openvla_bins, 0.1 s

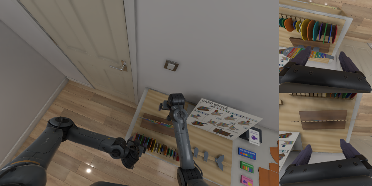R 194 118 771, 0 39 92, -99 -12 5, 94. L -7 333 744, 19 6 98, -92 -34 20, 94. Base. Camera 1041, 0 -39 -92

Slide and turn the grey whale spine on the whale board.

128 128 128 128 128 128 255 119 130 133 127 125 126 255 128 128 128
